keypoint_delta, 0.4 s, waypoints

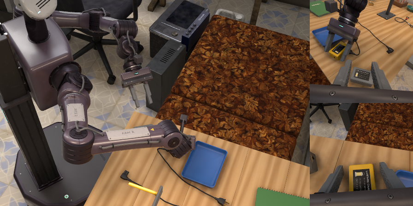R 91 1364 889, 6 77 64, 100 0 -10, 71. L -43 1241 966, 30 52 -80, -93 -4 -37, 39. Camera 1386, 0 79 61, 100 0 0

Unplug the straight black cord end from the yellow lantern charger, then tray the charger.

R500500500548500495452500504 L500500500
